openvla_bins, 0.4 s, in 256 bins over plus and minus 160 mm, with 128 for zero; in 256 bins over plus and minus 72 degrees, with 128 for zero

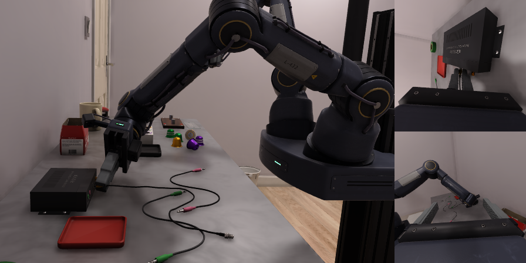R -13 -214 1066, -27 23 -93, -96 -11 25, 110. L -181 98 704, -17 69 -71, -13 70 71, 7. Camera 1058, 6 -98 -18

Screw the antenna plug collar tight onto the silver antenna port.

128 128 128 128 128 128 255 127 127 129 128 128 128 52
